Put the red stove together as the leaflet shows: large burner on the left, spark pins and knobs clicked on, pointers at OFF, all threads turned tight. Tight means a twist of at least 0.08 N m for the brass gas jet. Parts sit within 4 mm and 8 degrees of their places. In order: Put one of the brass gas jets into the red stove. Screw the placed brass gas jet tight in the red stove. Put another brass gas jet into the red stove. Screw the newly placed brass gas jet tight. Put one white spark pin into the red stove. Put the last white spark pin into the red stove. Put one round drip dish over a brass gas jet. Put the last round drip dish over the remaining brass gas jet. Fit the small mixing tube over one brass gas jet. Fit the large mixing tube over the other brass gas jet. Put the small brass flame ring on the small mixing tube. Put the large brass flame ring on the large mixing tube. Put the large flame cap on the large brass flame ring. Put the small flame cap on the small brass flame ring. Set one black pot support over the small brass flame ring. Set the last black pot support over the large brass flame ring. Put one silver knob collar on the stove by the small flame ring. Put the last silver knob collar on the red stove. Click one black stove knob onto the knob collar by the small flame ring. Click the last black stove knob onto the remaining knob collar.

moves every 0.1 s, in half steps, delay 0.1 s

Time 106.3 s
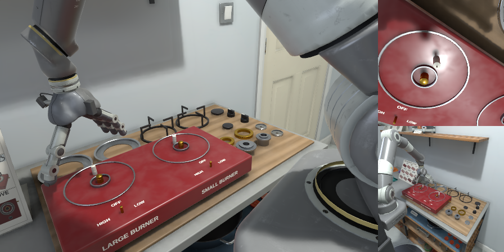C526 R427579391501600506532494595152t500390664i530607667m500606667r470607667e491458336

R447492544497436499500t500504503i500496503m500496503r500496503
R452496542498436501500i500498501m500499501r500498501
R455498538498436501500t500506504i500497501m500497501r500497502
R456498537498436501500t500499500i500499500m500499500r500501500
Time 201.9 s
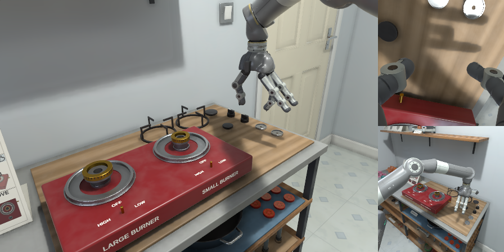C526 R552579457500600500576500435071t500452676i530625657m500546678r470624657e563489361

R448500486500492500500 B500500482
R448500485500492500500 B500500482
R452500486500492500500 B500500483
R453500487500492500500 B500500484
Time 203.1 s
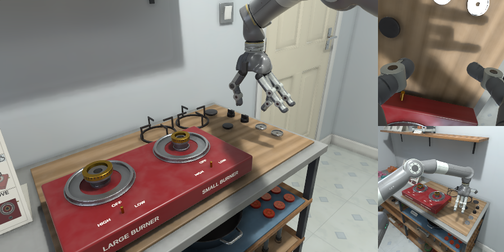C526 R549579457500600500577500436071t500452676i530625657m500546678r470624657e564490361

R470498491500496500500 B500500490
R470500491500496500500 B500500491
R472502493500496500500 B500500492
R476500494500496500500 B500500493
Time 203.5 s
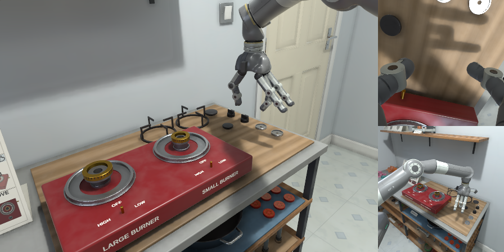C526 R548579456500600500577500437071t500452676i530625657m500546678r470624657e564490361

R478500494 B500500493
R482498494500498500500 B500500494
R484500496500496500500 B500500495
R484500496 B500500496
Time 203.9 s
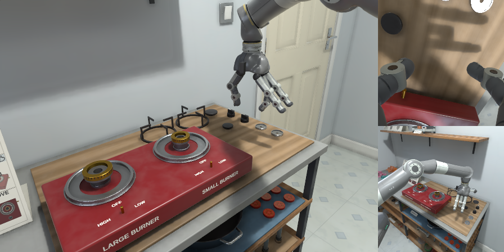C526 R547579456500600500578500437071t500452676i530625657m500546678r470624657e564490361

R486500496 B500500496
R490498496500498500500
R492500496 B500500499
hold
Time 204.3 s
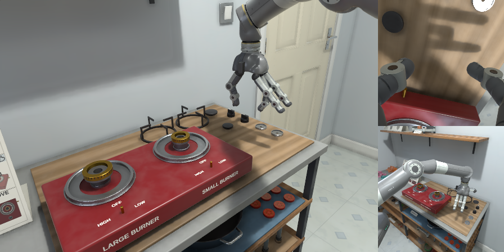C526 R546579456500600500578500437071t500452676i530625657m500546678r470624657e563490360

R506500500
R512498500500502500500 B501500501
R508498498 B503500502
R502500496 B504500503
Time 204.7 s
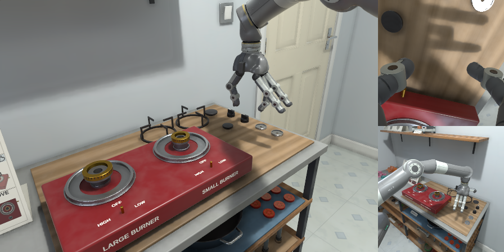C526 R547579456500600500578500437071t500452676i530625657m500546678r470624657e563489361

R500502494 B504500504
R502500490 B505500505
R506498488500502500500 B506500505
R508498490 B507500506
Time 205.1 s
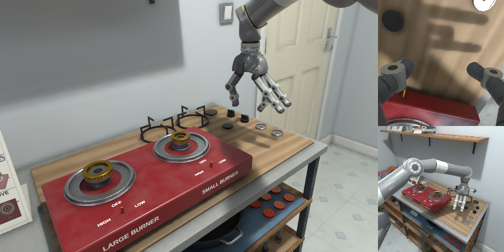C526 R546579456500600500578500438071t500452676i530625657m500546678r470624657e562487361

R510500490500502500500 B507500507
R510500486500502500500 B508500508
R512498486500502500500 B510500508
R514498486500504500500 B511500509
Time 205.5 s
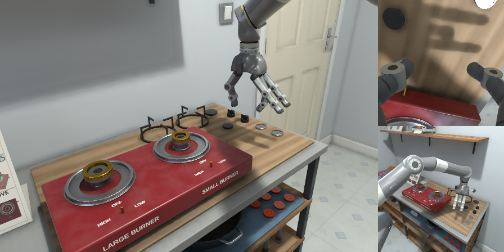C526 R545579455500600500578500438071t500452676i530625657m500546678r470624657e561483361

R516502484 B511500510
R515500482500502500500 B511500510
R517498483500504500500 B512500511
R521498483 B513500511
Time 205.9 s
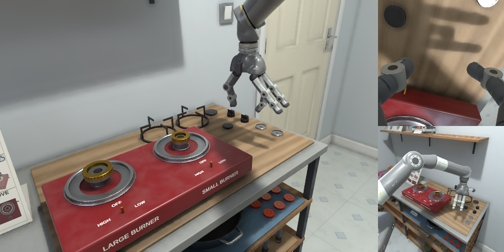C526 R544579455500600501579501439071t500452676i530625657m500546678r470624657e560478362

R521500481500504500500 B514500512
R521500479500506500500 B514500513
R522500479 B515501513
R524500480498504498500 B515501513
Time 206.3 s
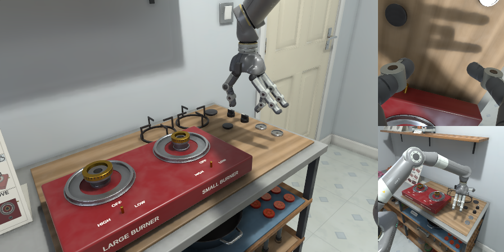C526 R543579454499600501579501439071t500452676i530625657m500546678r470624657e559473363

R528500481498506498500 B515500512
R530500479500506500500 B516500512
R529498477500506500500 B516501515
R523500477 B516501516
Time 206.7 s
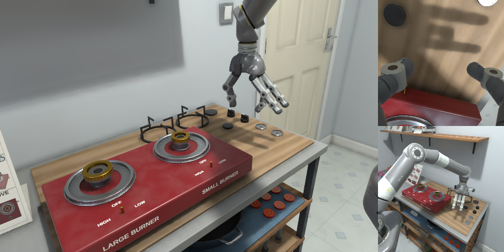C526 R544579454500600501579501439071t500452676i530625657m500546678r470624657e559469365

R521500477500504500500 B517501513
R532498478500506500500 B517500513
R535498481498508500500 B517500513
R528500476498506500500 B517501515
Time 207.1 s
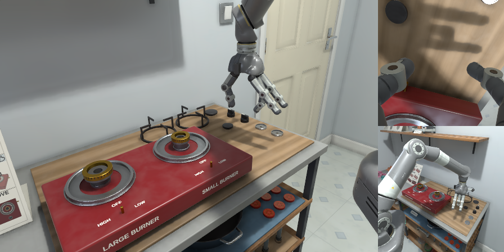C526 R544579454500600501579501439071t500452676i530625657m500546678r470624657e559464368

R525500476500504500500 B517501515
R525500476500506500500 B517501514
R533498480500506500500 B516500513
R533500481498506498500 B516500513
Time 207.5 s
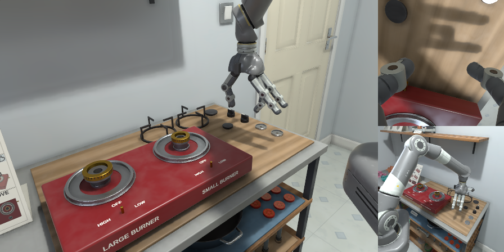C526 R543579454499600500579501439071t500452676i530625657m500546678r470624657e559460369

R529500480500506498500 B516501514
R524500479500506500500 B516501515
R524500477 B516500513
R530500481498506499500 B515500512
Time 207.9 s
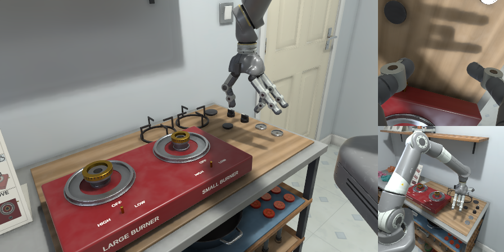C526 R543579454500600501579501439071t500452676i530625657m500546678r470624657e559456372

R530500483498506499500 B514500512
R524498482500504500500 B514500513
R522500482500504500500 B514500512
R522500484500506500500 B513500512
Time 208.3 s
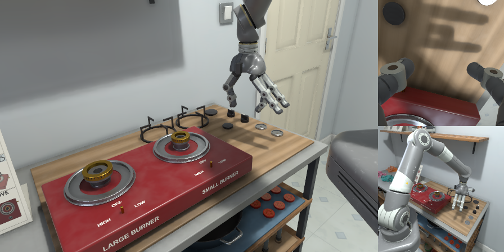C526 R544579454500600500579501439071t500452676i530625657m500546678r470624657e559453374

R523500486 B512500511
R522498484501504498500 B512500510
R523498487501506498500 B511500510
R520500490 B510500509
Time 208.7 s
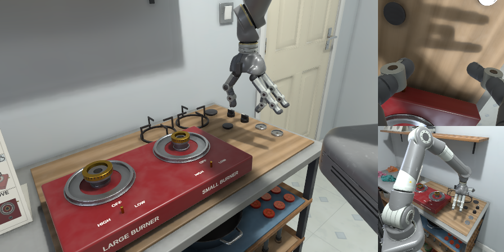C526 R544579454500600501579501439071t500452676i530625657m500546678r470624657e559451375

R519502488498504499500 B509500508
R517500489 B508500508
R516500491500502500500 B508500507
R514498492500502500500 B507500506
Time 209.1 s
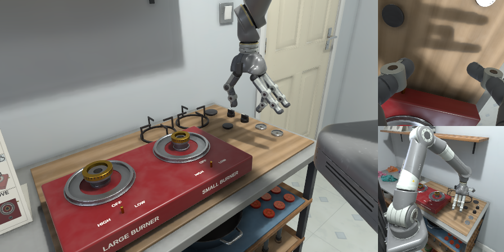C526 R545579454500600500579500439071t500452676i530625657m500546678r470624657e560450377

R513500494500504500500 B506500505
R513500494 B505500505
R510500495500502500500 B504500504
R507500498 B503500503
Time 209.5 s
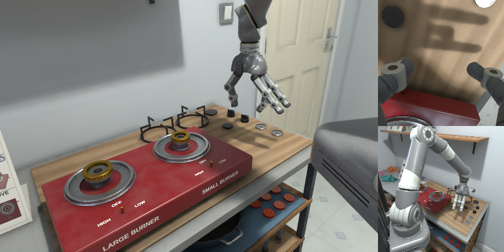C526 R545579455500600500579500438071t500452676i530625657m500546678r470624657e560449378

R506498500500502500500
R506498500 B501500501
R504500500
hold
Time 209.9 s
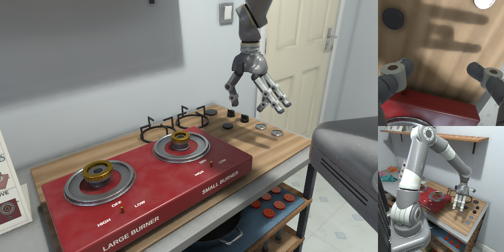C526 R546579455500600501578500438071t500452676i530625657m500546678r470624657e560448378

R504500501
hold
hold
hold
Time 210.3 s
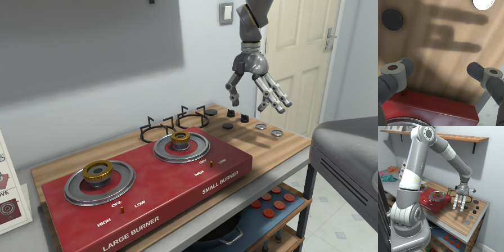C526 R546579455500600500578500438071t500452676i530625657m500546678r470624657e560448379

R500486500
R498474506
R486476529500504500500
R474486554500508500500
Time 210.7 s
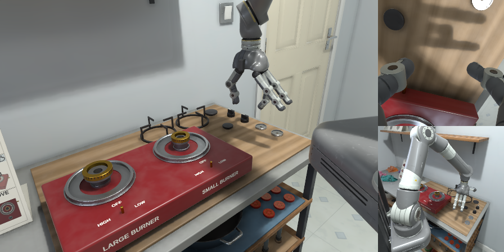C526 R546575456500600501578501437071t500452676i530625657m500546678r470624657e560448379

R464494580500512500500
R460496594500516500500
R456496599500520500500
R454498600500522500500
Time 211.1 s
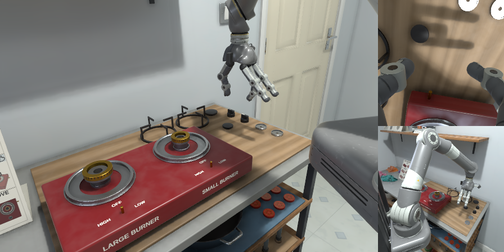C526 R538573475501600500571500429071t500452676i530625657m500546678r470624657e552460391

R456502599502522501500
R458508600501522503500
R460514596501520503500
R462524590504518501500
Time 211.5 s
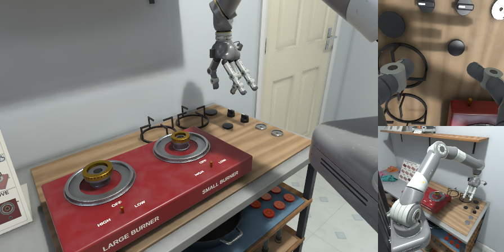C526 R528574496501600499558499418071t500452676i530625657m500546678r470624657e547478407

R464538580504516501500
R468552574501514503500
R477562558501510503500
R487566538504506501500
